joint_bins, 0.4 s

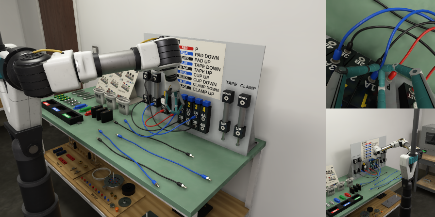R joints 100 31 -115 90 86 -63 -30, 707 -152 140, 24 0 -97, -2 100 -1, 0, tips 0 -9 199, 4 5 199, -2 4 200. Torso joints 495. Base. Camera -223 -933 668, 67 63 -38, 69 -72 1

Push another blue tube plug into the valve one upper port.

128 129 128 129 128 128 128 0 128 91 145 170 152 154 85 153 154 128 128 128 128
